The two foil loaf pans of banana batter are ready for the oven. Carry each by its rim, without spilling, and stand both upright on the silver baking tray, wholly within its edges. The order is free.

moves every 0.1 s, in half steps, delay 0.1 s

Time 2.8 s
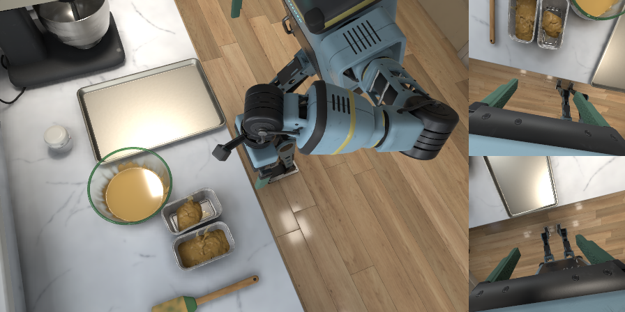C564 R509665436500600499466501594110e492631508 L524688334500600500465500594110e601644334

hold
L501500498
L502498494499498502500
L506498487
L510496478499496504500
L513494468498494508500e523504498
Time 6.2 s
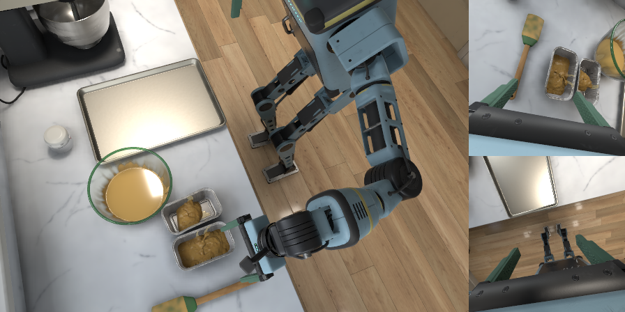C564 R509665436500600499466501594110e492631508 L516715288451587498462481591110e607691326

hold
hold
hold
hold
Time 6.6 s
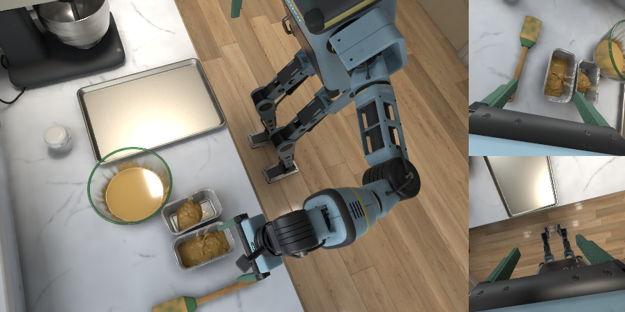C564 R509665436500600499466501594110e492631508 L515715288450587497463482591110e607691326

L490508497500502500460
L479520494500502500460
L462540494500502500460
L450554492500502500460
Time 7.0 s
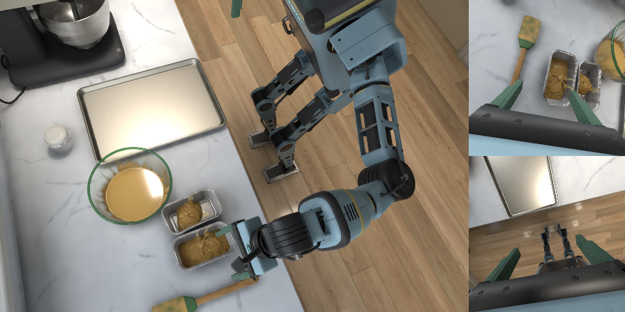C564 R509665436500600499466501594110e492631508 L512718287450587498464482591084e604693326

L452556493500502500460
L464550496500500500469
L478538498
L485526500
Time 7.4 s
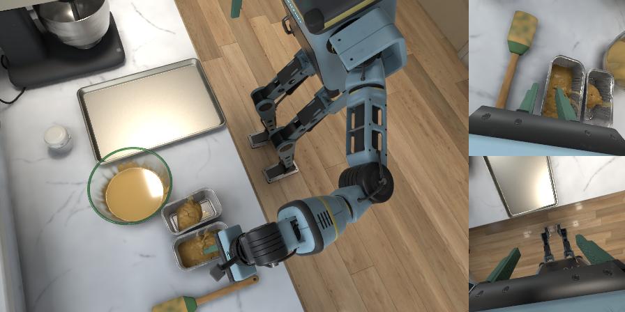C564 R508665436500600499466501594110e492631508 L503730286451587499465481592032e595698327

hold
L498504499
hold
L500500500500500500468
hold
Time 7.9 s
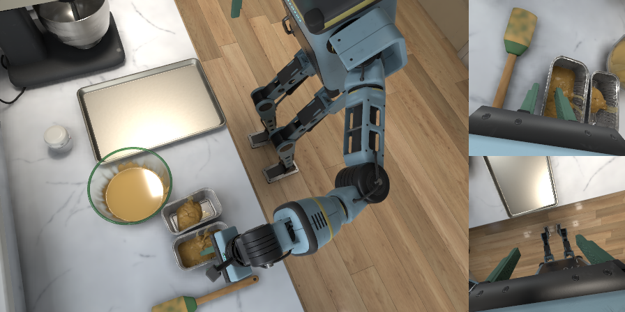C564 R509665436500600499466501594110e492631508 L502732286450587498464481592032e593700327

hold
hold
hold
hold
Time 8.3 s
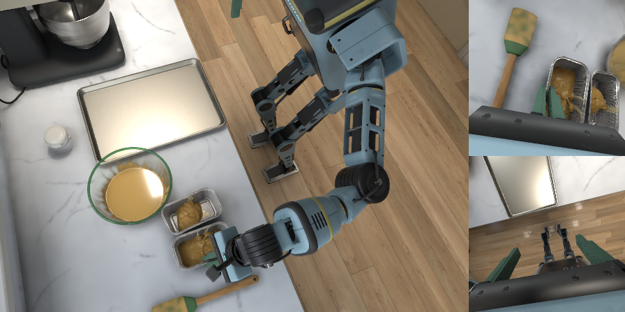C564 R509665436500600499466501594110e492631508 L502732286450587498464481592006e593700327

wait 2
L504492501
L508482502
L513462504
L519448505
L521444506
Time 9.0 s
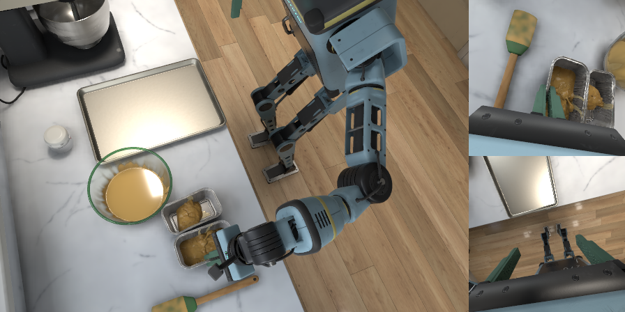C564 R508665436500600499466501594110e492632508 L503728287451587498464482592006e595698327

L521448508
L515460506
L510474503
L504488501
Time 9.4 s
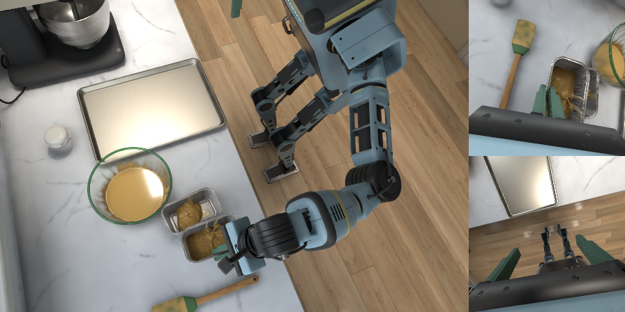C564 R509665436500600499466501594110e492631508 L508717288451587498464482592006e598694326

L502498501500498500500
hold
L500500500
L499498502
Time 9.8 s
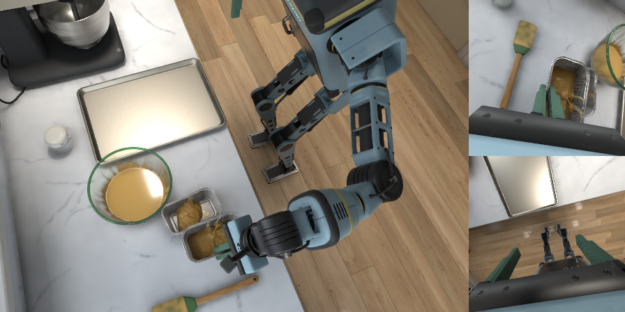C564 R509665436500600499466501594110e492631508 L508716288451587498463482591006e598694326

L500496515
L500494529
L501488556
L498484582
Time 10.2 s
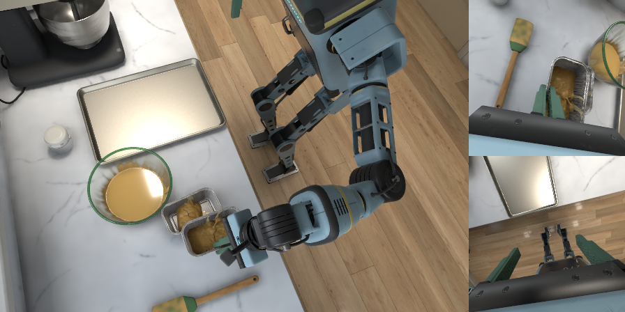C564 R508665436500600499466501594110e492631508 L508715293451587498463482591006e600694326

L493482600e529486500
L489484607e515490500
L484486610502500501500
L477490610
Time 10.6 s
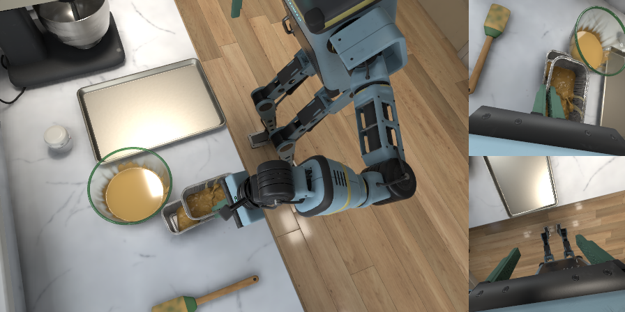C564 R509665436500600499466501594110e492631508 L506712315450587497463482591006e605692326

L472494608
L466498607
L461500603502500501500
L457504602
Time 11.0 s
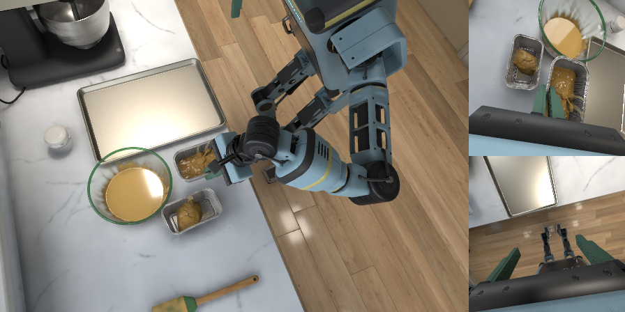C564 R509665436500600499466501594110e492631508 L498711341450587497463482591006e593697327

L451506600
L448510597e415518522
L444512594
L440514593
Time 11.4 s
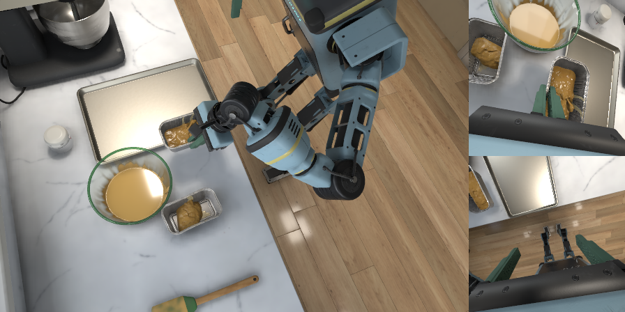C564 R508665436500600499466501594110e492631508 L487713362450587497463482591006e574702331

L437516590
L434520587
L432522585501498502500
L432524585
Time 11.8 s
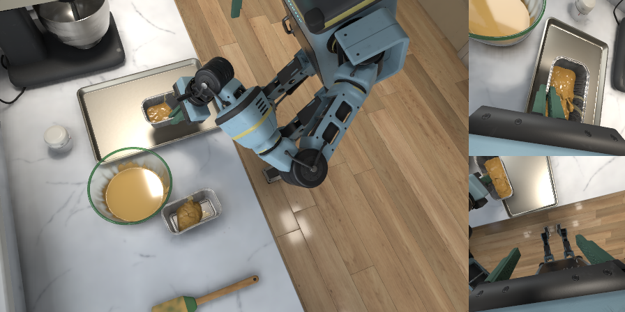C564 R509665436500600499466501594110e492631508 L474717379451587497463482591006e559705339

L430526580
L431530576e435502561
L438532566
L450530550
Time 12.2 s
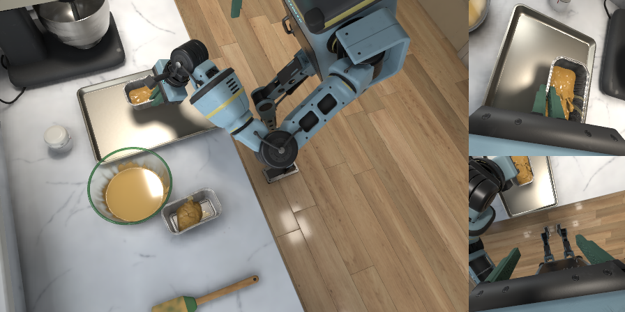C564 R508665436500600499466501594110e492631508 L459723396450587497462481591006e543707352

L469530531
L485530515
L495522503
L498516499
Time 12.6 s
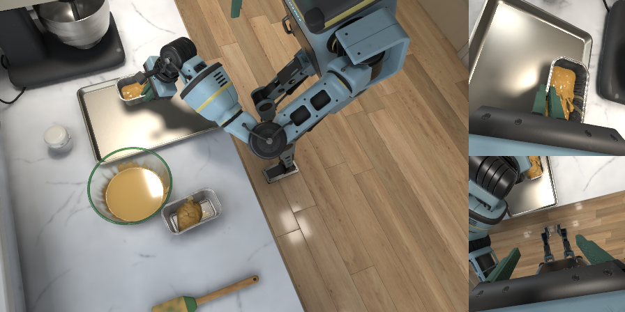C564 R508665436500600499466501594110e492631508 L453730403450586497462481591006e538709360

L501508498
hold
hold
hold
L500500500500500500526
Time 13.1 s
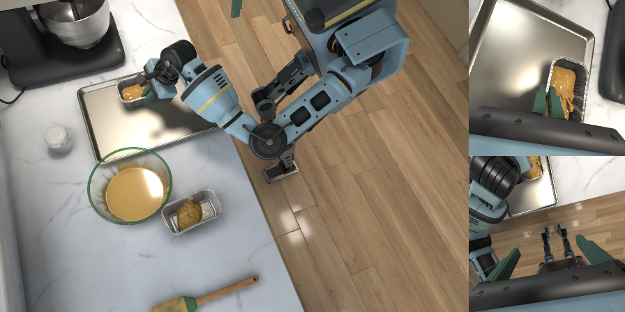C564 R509665436500600499466501594110e492631508 L453731402450586497462481591006e538710360

hold
hold
hold
hold
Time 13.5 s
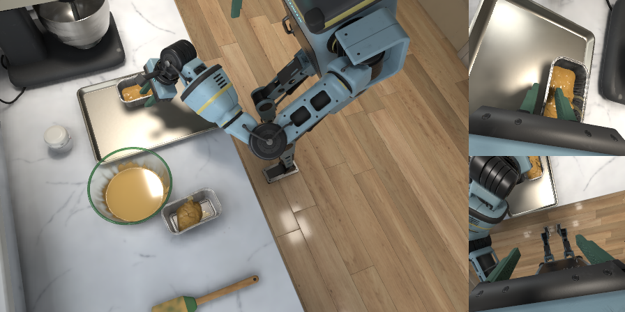C564 R509665436500600499466501594110e492631508 L453731402450586497462481591032e538710360

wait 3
L506490500
L513478499
L519466499
L524464494
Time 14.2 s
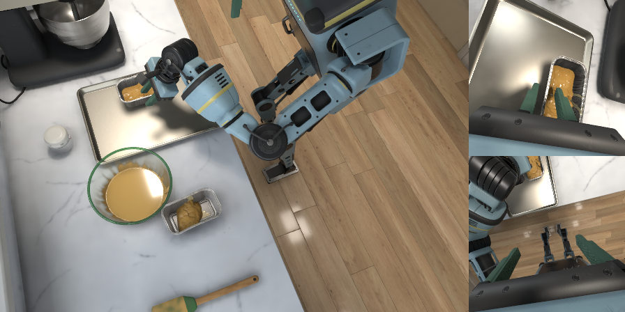C564 R509665436500600499466501594110e492631508 L455728402450586497462481591032e539709359

L528474475
L535484450
L542492427501498498500e551494446
L548494412e563492439
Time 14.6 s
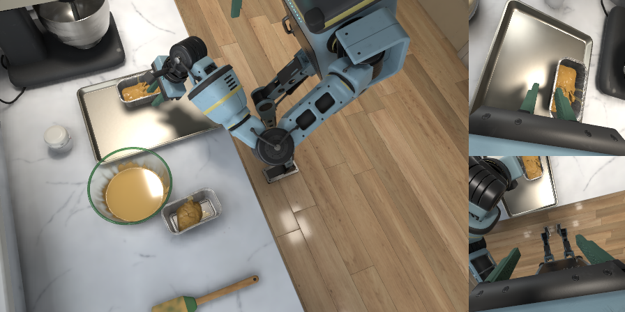C564 R508665436500600499466501594110e492631508 L460723397450586497462481590032e543708354

L552494404e571496439
L552494404e576496445
L550494404498498499500e577490449
L550492404
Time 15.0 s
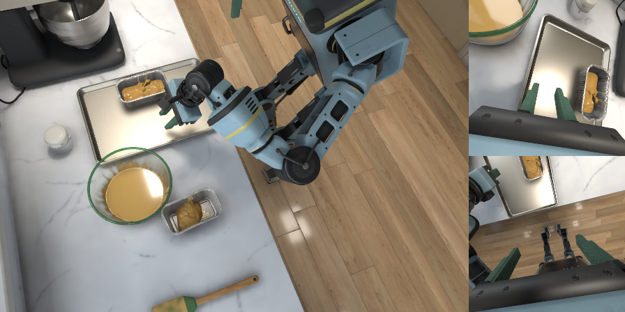C564 R509665436500600499466501594110e492631508 L471722377450587497461481590032e558707341

L552492404500498500500
L554490405500498500500
L553490407501498498500
L553488407501498498500
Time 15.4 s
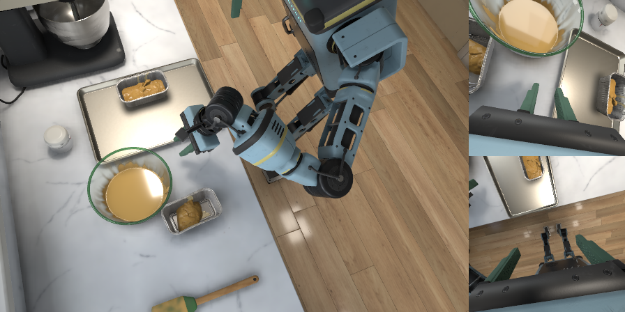C564 R509665436500600499466501594110e492631508 L483720356450586496460481590032e576704331

L554488405500498500500
L554488405498498499500
L554488405e572466487
L551488408500498500500
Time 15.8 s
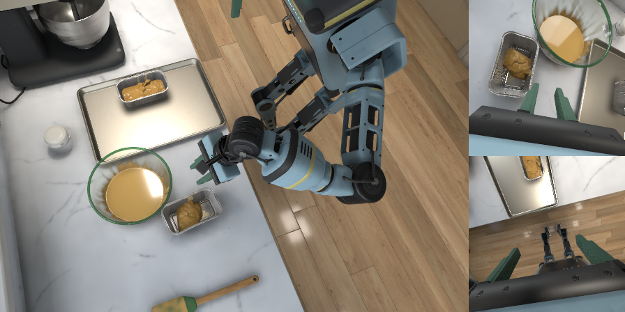C564 R509665436500600499466501594110e492631508 L495717335451587495458482589032e593699327

L548488412
L543492423
L530496446
L517498469
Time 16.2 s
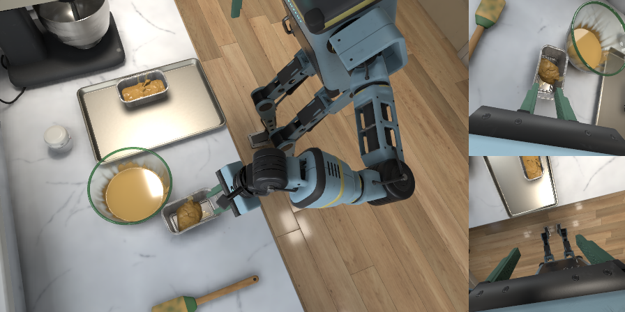C564 R509665436500600499466501594110e492631508 L507715315451587495458481589032e607692326

L508498486
L504500493
hold
L501500498
